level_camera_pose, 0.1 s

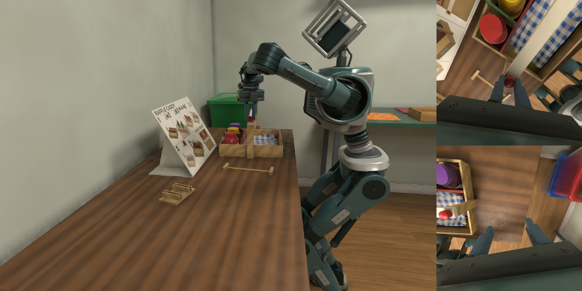R 215 217 1707, -2 100 0, -12 0 99, 68. L 135 256 1237, -1 100 1, 98 1 19, 21. Base. Camera 1248, -1 30 96, 100 3 0
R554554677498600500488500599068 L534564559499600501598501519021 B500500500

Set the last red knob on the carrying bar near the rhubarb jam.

L534564559499600501598501519036
